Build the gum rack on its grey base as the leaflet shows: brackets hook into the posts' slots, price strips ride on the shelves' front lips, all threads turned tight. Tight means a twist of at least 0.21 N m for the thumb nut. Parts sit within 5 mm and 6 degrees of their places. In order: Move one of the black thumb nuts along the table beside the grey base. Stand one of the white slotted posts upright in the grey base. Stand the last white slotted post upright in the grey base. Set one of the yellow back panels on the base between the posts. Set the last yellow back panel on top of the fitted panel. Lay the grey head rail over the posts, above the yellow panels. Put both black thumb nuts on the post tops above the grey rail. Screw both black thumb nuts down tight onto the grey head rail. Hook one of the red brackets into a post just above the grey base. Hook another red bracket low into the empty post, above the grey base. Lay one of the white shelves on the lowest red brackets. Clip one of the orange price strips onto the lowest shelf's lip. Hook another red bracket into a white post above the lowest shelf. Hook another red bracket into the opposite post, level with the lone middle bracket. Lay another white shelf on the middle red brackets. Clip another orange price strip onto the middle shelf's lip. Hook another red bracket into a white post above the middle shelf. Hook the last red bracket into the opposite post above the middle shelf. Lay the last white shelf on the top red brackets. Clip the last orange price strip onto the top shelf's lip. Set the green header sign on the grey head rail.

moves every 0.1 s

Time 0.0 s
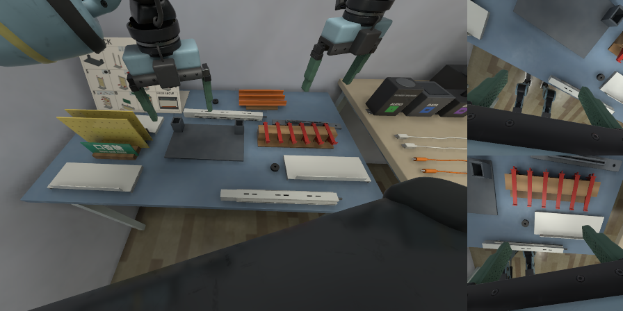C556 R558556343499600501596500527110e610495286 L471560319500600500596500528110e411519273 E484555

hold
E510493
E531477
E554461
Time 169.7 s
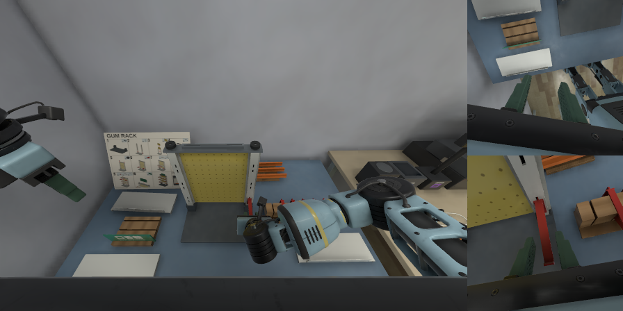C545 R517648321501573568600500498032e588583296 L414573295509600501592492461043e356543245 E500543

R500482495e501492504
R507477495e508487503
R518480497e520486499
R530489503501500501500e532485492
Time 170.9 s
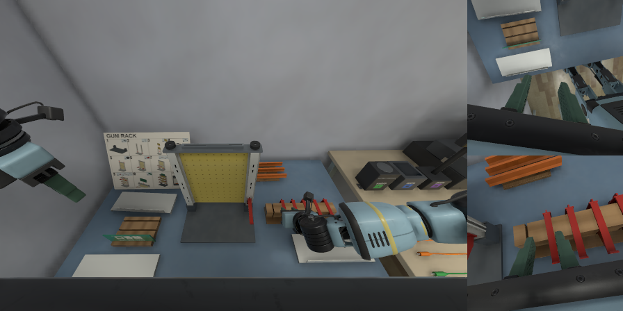C545 R556652329499572569600501501032e620571280 L414573295509600501592492461043e356543245 E500543

R507506501
hold
hold
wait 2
R500500501
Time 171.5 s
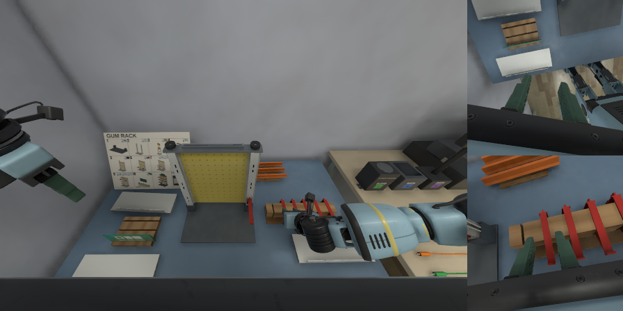C545 R557653329499572569600501501032e621572279 L414573295509600501592492461043e356543245 E500543

hold
R499500501
hold
hold
hold
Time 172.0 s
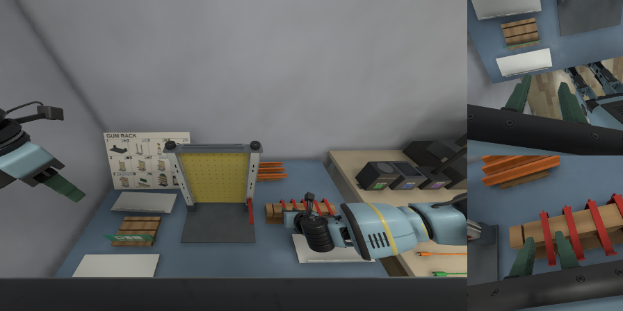C545 R557653329499572569600501501032e621572279 L414573295509600501592492461043e356543245 E500543

R500506500
R500514501
R500520501
R500521500e493510502
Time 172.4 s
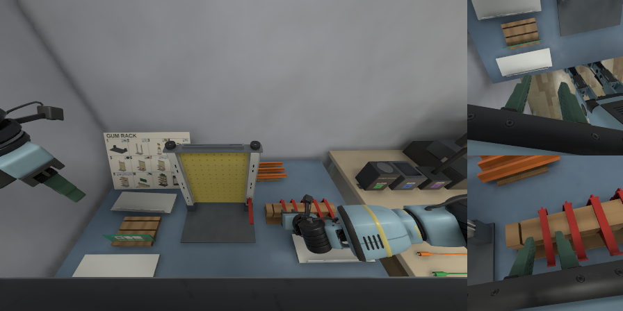C545 R557658329499572569600501501032e620575279 L414573295509600501592492461043e356543245 E500543

R500518500e493508502
R499513500e495506501
R500506500e498504500
Re500501500
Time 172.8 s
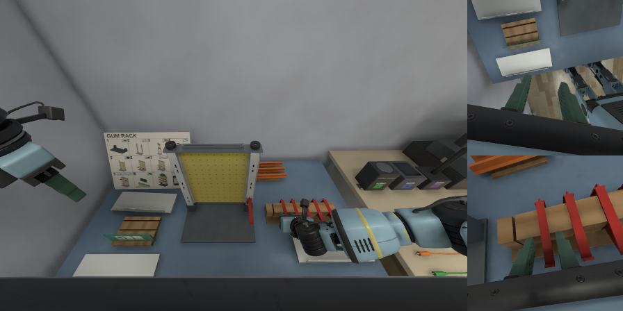C545 R557664330499572569600501501032e617578280 L414574295509600501592492461043e356543245 E500543

hold
R500500500
R500501500500500500468
hold
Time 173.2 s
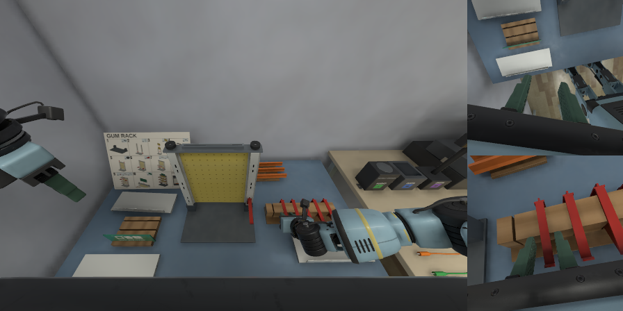C545 R557664330499572569600501501022e617578280 L414573295509600501592492461043e356543245 E500543

hold
hold
R500498499
R500488499
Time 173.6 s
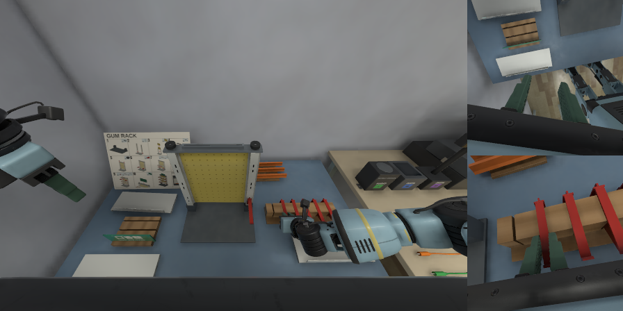C545 R557663329499572569600501501013e618578280 L414573295509600501592492461043e356543245 E500543

R500477500
R500471501e508483500
R499470499499500501500e507481501
R494468495
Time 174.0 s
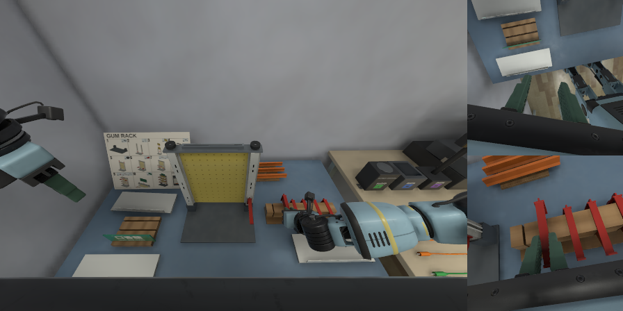C545 R556651329498573568600502501013e621571280 L414573295509600501592492461043e356543245 E500543

R487466489498500501500
R476467482497501501500
R466471477497503501500e481498519
R459475476498504501500e469503527
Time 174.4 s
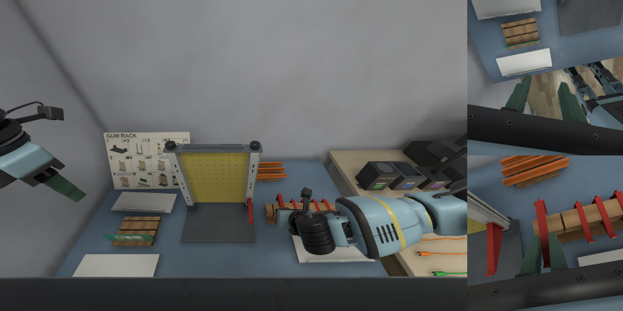C545 R545637320499576566600503498013e618568283 L414573295509600501592492461043e356543245 E500543

R456476478498504501500e461506530
R454478481498505500500e453509530
R453480484498505500500e447510529
R451482489499505500500e443510525
